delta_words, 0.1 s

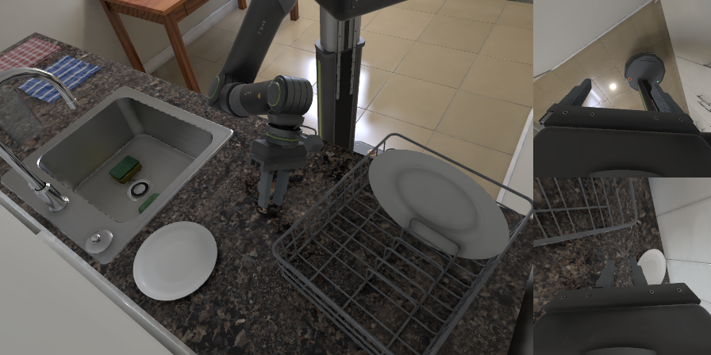R -69 575 408, -28 81 -52, -69 -54 -48, 28. L 616 431 896, 0 100 0, -94 0 -35, 110. Camera 719, -10 77 63, 99 13 0

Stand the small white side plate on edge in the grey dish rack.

R left 38 down 30 away 5 tipnear 2 cw 3 tipleft 8 L right 0 tipaway 0
